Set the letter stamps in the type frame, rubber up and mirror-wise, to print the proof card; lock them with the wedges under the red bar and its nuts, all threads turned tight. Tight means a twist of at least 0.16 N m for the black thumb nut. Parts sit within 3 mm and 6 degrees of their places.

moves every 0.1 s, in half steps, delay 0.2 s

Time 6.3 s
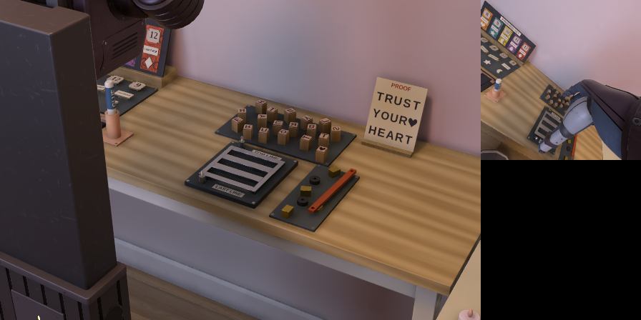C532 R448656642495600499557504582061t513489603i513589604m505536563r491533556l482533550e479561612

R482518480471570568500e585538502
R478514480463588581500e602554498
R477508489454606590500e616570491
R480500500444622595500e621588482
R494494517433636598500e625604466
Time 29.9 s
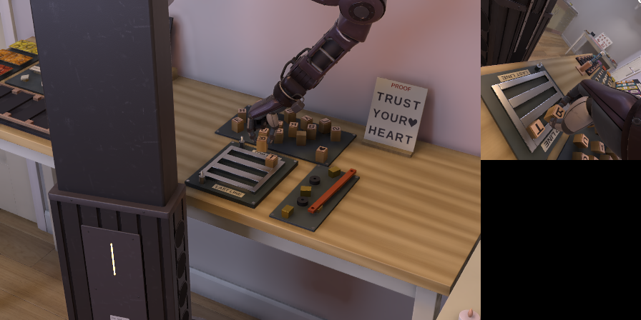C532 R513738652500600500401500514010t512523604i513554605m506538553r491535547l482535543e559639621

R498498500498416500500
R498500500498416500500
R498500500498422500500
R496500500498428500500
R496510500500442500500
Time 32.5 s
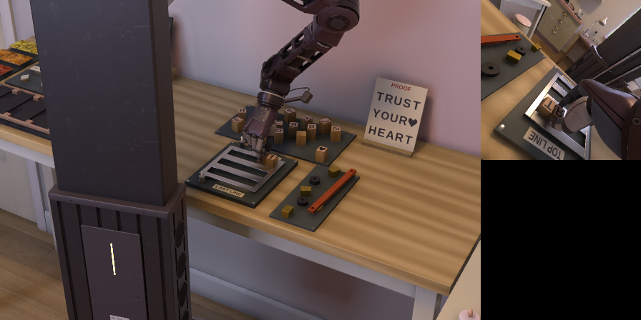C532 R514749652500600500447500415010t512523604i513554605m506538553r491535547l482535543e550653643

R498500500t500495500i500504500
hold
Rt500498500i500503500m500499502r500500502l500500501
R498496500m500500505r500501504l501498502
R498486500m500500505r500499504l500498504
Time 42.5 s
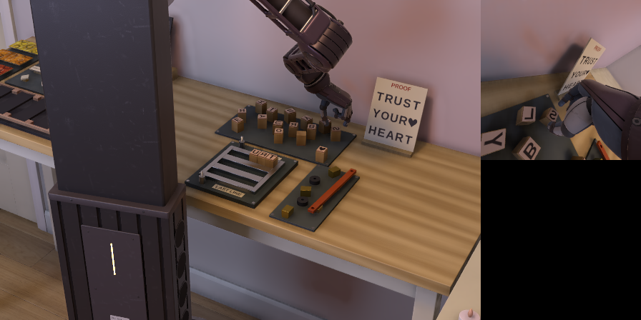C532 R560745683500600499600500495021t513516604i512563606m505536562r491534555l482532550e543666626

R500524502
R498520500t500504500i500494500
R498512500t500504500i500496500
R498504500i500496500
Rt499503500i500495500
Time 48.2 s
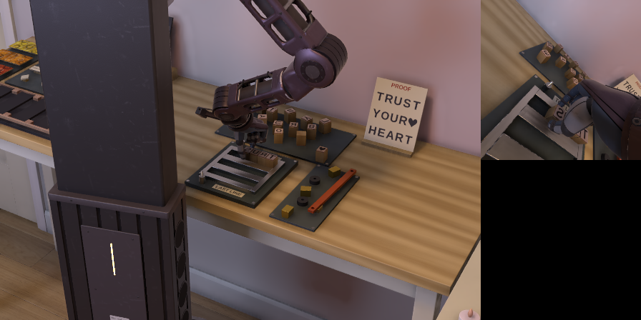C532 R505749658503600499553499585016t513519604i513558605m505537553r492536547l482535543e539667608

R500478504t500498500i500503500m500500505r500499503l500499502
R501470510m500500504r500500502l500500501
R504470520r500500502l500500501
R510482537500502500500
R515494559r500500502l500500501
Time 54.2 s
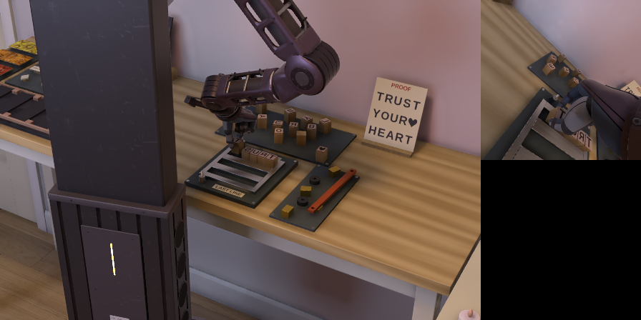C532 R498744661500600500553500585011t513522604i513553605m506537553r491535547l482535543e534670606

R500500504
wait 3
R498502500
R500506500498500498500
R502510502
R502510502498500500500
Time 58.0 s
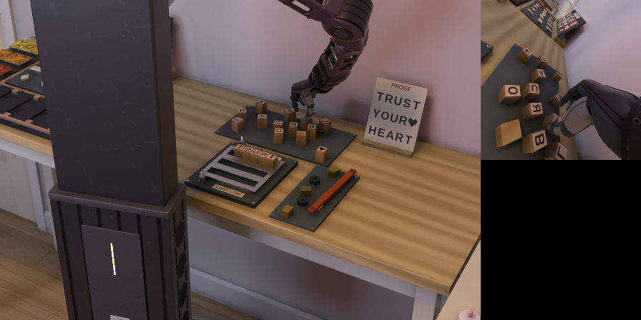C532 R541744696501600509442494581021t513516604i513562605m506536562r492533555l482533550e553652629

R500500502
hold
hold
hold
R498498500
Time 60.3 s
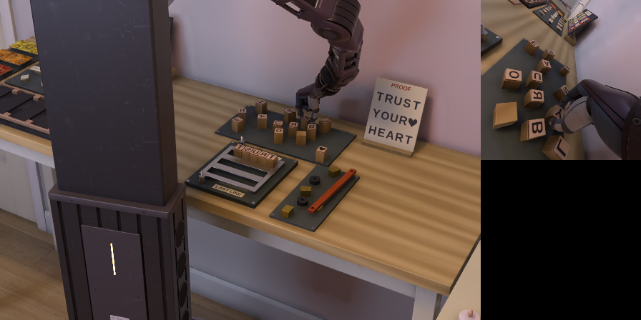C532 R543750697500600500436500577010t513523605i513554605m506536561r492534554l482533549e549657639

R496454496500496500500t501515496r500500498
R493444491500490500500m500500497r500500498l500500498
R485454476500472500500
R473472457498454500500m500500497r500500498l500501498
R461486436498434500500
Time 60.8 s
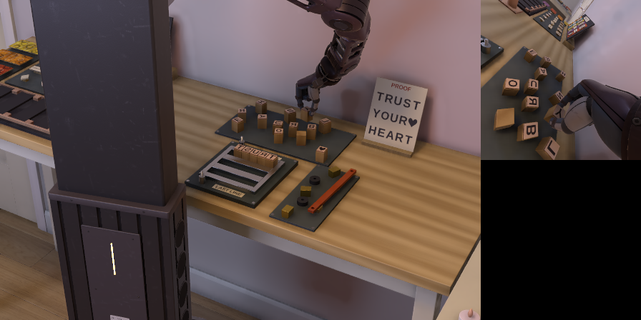C532 R543741696500600500433500574010t513523604i513554605m506536556r492534551l482533546e554649636

R452494417500420500500
R445500406500414500500m500501499r500501498l500501499
R444500400500412500500
R442500398498412502500
R442500400498414502500
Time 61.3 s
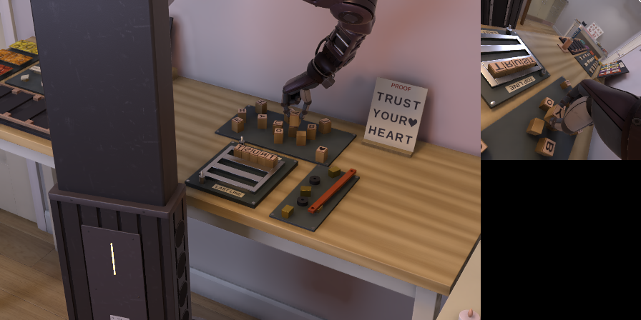C532 R533738678501600500403500523010t513523604i513554605m506537553r492534549l482534544e557644632

R442500400498412500500
R443500402498412500500r500501499l500501499
R448500415500418500500
R458502428500426500500
R470512447498444500500
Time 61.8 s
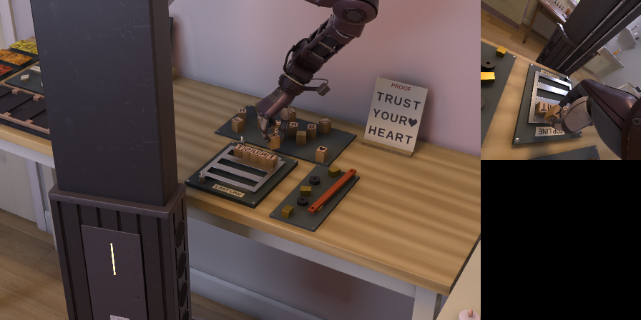C532 R518738652500600500416500446010t513524604i513554605m506537553r492535547l482535543e557644630

R480524468498464500500
R488528487500482500500
R496526496
R498514500
R498504500
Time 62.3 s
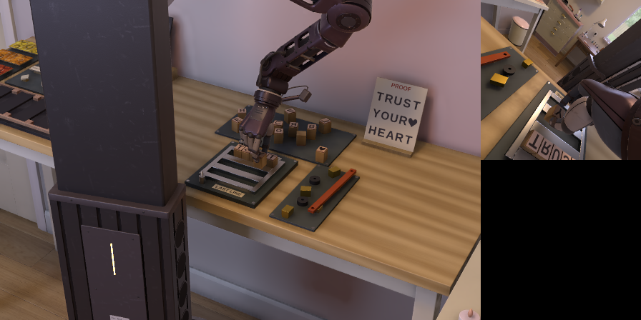C532 R511742640500600500448500415010t513524604i513554605m506537553r492535547l482536543e554649633

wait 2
R498500500
R500504500
R500508500498500500500
R500510500
R500510500
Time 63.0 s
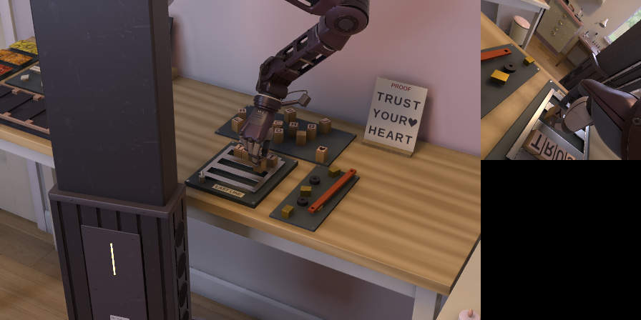C532 R511744639500600500448500415010t513524604i513554605m506537553r492535547l482536543e554650634

R500512500
R500510500500498500500
R500508500
R502506498
R502504498
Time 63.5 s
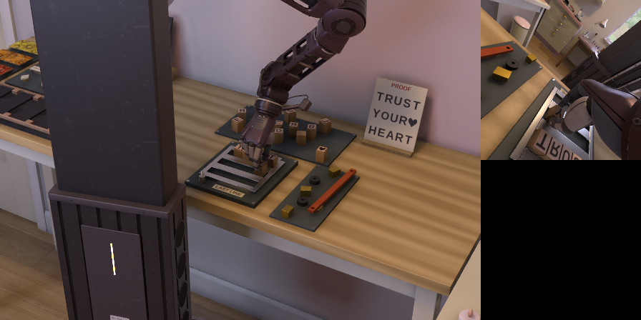C532 R512747639499600499448499414010t513523604i513554605m506537553r492535547l482536543e552652635

R500504500t501510497i502490497
Rt500502500i500498500
R498502500t500498500i500502500
Rt500497500i500504500
Rt500496500i500504500
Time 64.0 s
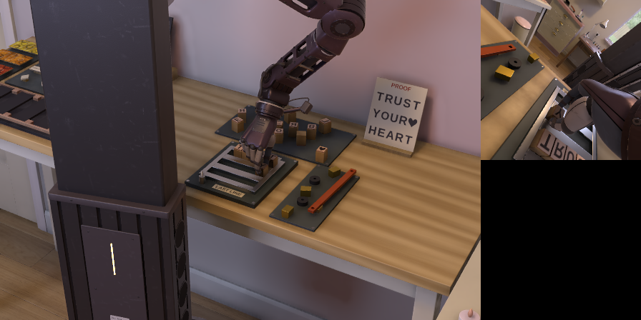C532 R512749639499600499448499414011t513523604i513555605m506537553r492535547l482536543e552653635

hold
Ri500502500m500499503r500499503l500499501
R498496500m500499506l500498504
R498486500i500501500m500499507r500499506l501497504
R498474500500502500500t500498500i500503500l501499504
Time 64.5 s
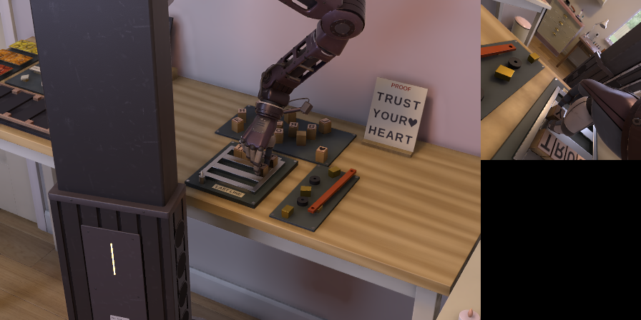C532 R512749639499600499448499414017t513519605i512559606m506537553r492535547l482535543e552653635

R500468500500510500500m499500504l500500503
R500472500500520500500r500500502
R498484500500538500500
R496494500500558500500m500501501r500500502l500500501e513478472
R498500500500572500500l501499501
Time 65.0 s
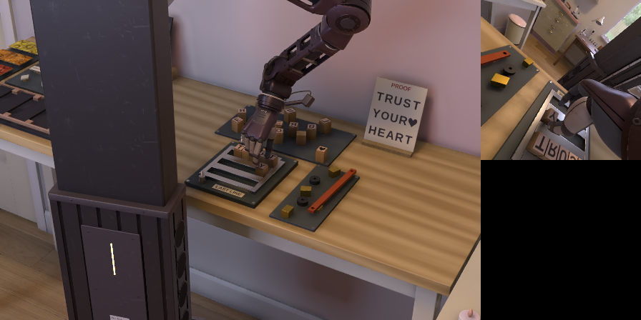C532 R513743639499600500442499418020t513517605i513562605m505536561r492534553l482533548e555649632

R500500500500578500500
R500500500500582500500
R498500500500582500500
R498500500500582498500
R496498502500580500500
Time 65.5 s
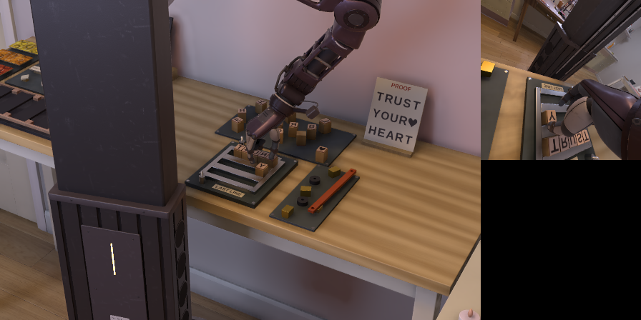C532 R512742639499600500405499469021t513517605i513563605m505537562r492534555l482532550e558643622

R497498506502580500500
R502500514502582500500
R508500533500582498500
R514500557500580498500
R520502584500580500500
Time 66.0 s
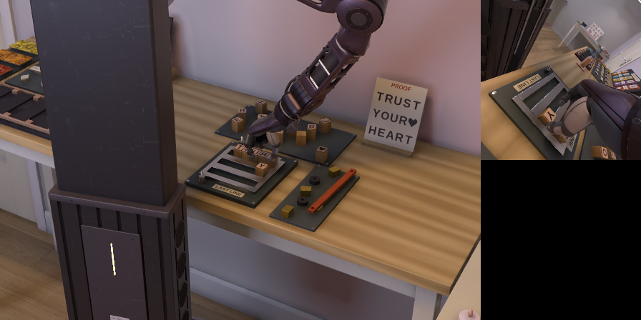C532 R513742640499600500410499543021t513517605i513563605m505537562r492534555l482532550e557641610

R524504604500582500500
R527504618502582500500
R527506618502580500500
R524506604502574500500
R517506583502562500500
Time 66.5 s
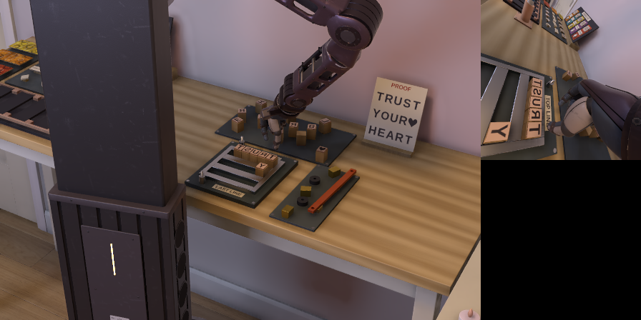C532 R519743662500600499464501593021t513517605i513563605m505537562r492534555l482532550e553647607

R510504557502544498500
R506502534500528498500e490520517
R502500516500512500500
hold
hold
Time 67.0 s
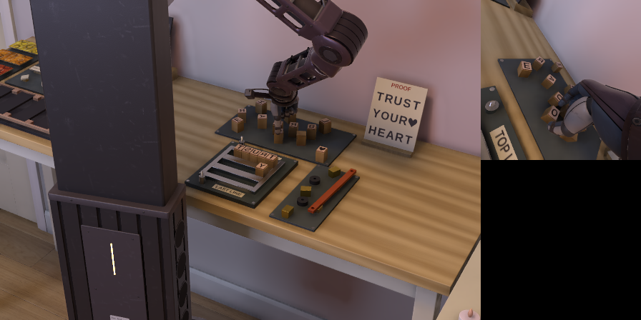C532 R524745680500600499513501599021t513517605i513563605m505537562r492534555l482532550e548658613

hold
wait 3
R498502502
hold
hold
hold
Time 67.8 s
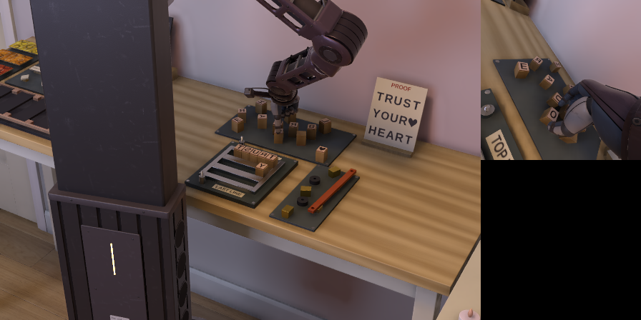C532 R524745681500600500514500599021t513517605i513563605m505537562r492534555l482532550e548658613

R498502500
R498506500
R498510500
R496512500
R496512500t500504500i500496500
R498512500t500506500i500494500
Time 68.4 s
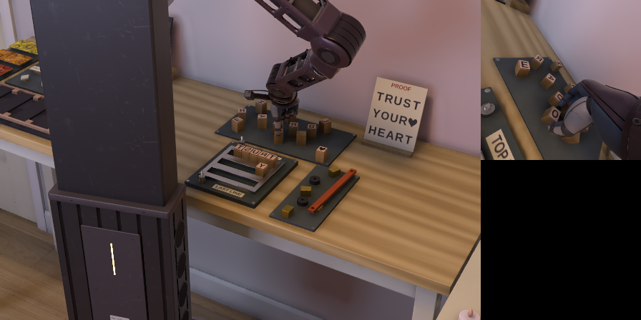C532 R524747681500600500514500599021t513517605i513563605m505537562r492534555l482532550e547659614

R498510500
R498510500t500505500i500494500
R500510500t500505500i500494500
Ri500496500
Rt500504499i500495499
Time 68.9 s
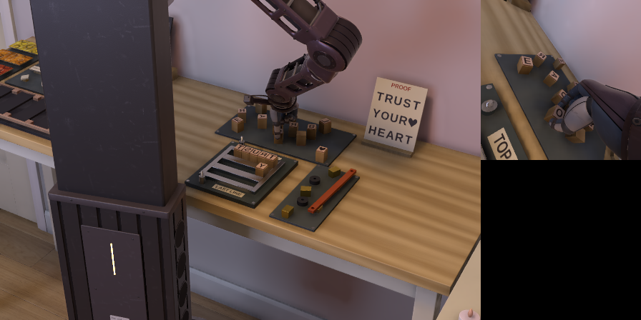C532 R524750681500600500514500599012t513523605i513557606m505537562r492534555l482532550e546661614

Rt501509497i502490497m500500498r500500498l500501499
Rt501515495i502484494m500500497l500500498
Rr500500497
Rt501516495i502485495m500500497l501500498
R498492502r500500498l501501498
R498480502m500500497r500500498
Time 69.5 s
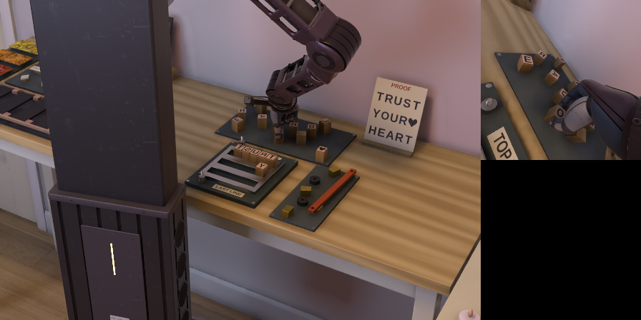C532 R524750681500600500514500599010t513523604i513554605m505537560r492534553l482533548e545661614

R498462498
R495448494500502500500m500500497r499500498l500500498
R490450481500508500500
R482462464500512500500m500500498r500500498l500500498
R469480439500520500500m500500498r500501498
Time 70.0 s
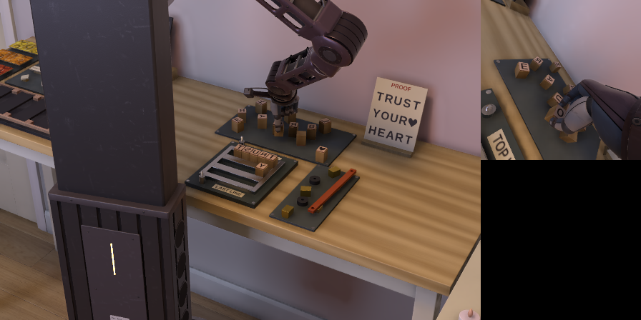C532 R524743681500600500514500599010t513524604i513555605m505537556r492534551l483534546e548657612

R459492418500526500500e484498451
R451500403500528500500e478502444
R448502395500530500500m500501499r500501499l500501499e471504441
R453500403500530498500
R461500418500526498500
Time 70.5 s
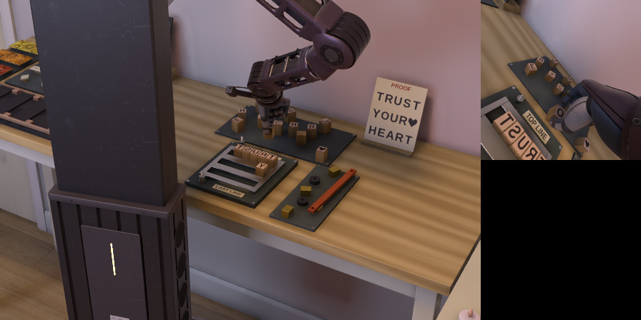C532 R516738663500600500533500594010t513524604i513555605m505537553r492535548l482534544e547654601

R469512441500518500500
R480526464500512500500
R490530483498508500500
R496526496
R498518502
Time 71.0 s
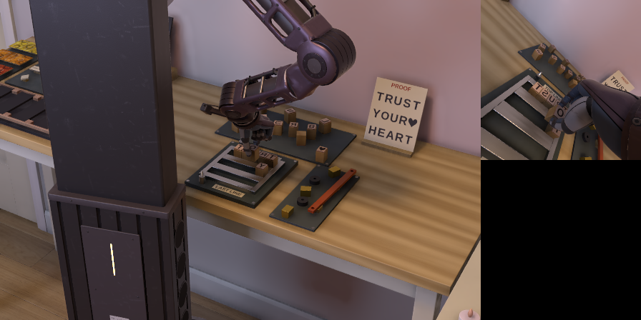C532 R507740643500600501552499586010t513524604i513555605m505538553r492535547l482535543e538657589

hold
hold
hold
R500502502
R500508502
R500510500
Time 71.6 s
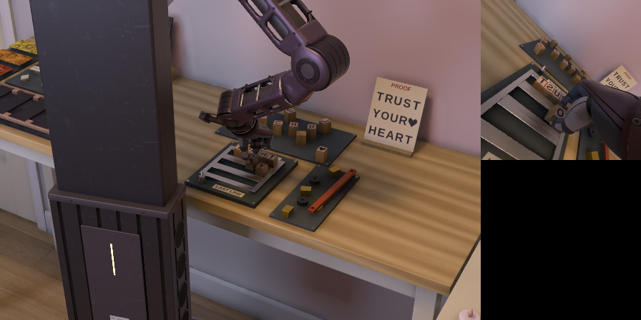C532 R506744642500600500553500585010t513524604i513555605m505538553r492535547l482535543e536659589

R500510500
R500510500
R500510502
R500510502
R500508500
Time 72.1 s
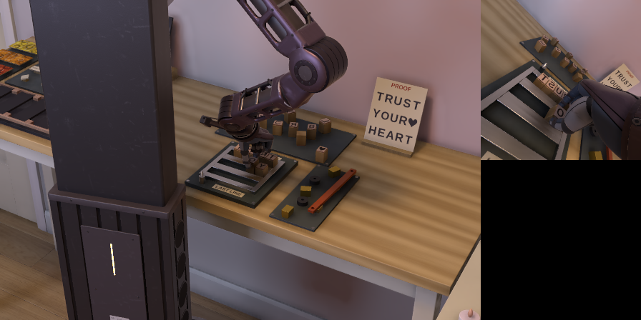C532 R507747642500600500553500585010t513524604i513555605m505538553r492535547l482535543e535660589

R500504500
R500504498500500498500t501510497i502490497
R500504500t500502500i500498500
Rt500498500i500501500
Rt500496500i500503500
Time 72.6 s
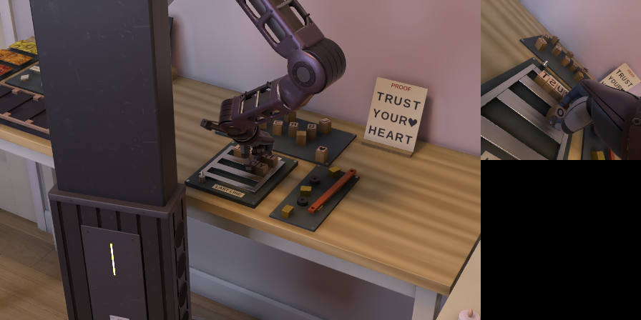C532 R507749642501600500553500585010t513524604i513555605m505538553r492535547l482535543e534661589

Rt500496500i500504500
hold
Rt500498500i500502500m500499503r500500501l500500501
R498496502m500499506r500499503l500499503
R498486502t500499500m500498506
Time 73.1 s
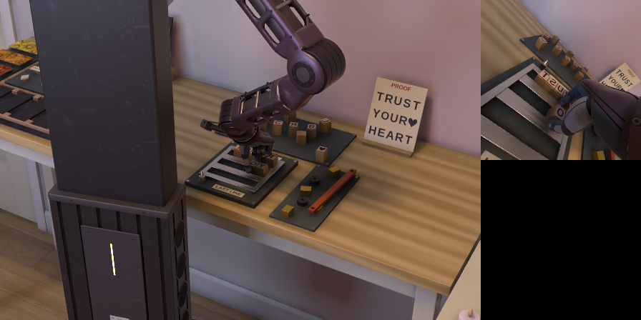C532 R507749642501600500553500585017t512519604i512560606m505538553r492535547l482535543e534661589

R500474504t500498500i500501500m500500506r500499505l500499505
R503470512500498500500m500500502l500499503
R509474529500494500500m500500502r500500504l500500502e526486517
R518486554500488500500m500500502r500500502l500500501e528496533
R525494580500484500500r500500502l500500501e525502543
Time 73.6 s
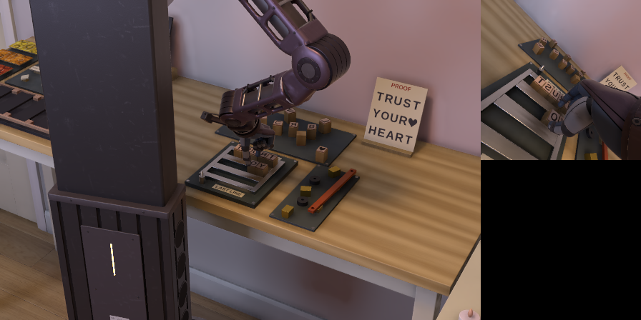C532 R508743643501600500552500585019t512518604i513561606m505537560r492534553l482533548e537659589

R534498603500482500500e524508556
R540500618500482500500l501500501e524510566
R540500624500480502500e520510572
R538502621500480500500e516510573
R534506607500482500500e510510569
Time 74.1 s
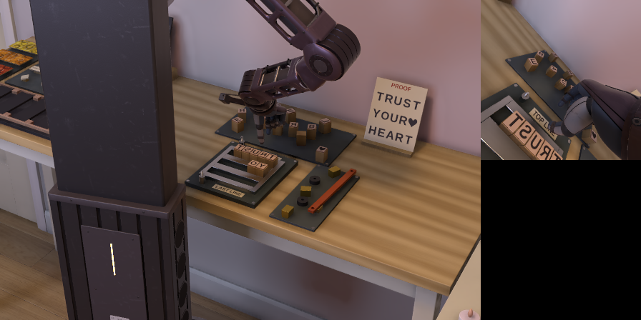C532 R516742668500600500538500592019t512517604i513561606m505536562r492534555l482533549e543660602

R528508583500484500500
R518508556500488500500
R510506533
R504502514502498500500
hold
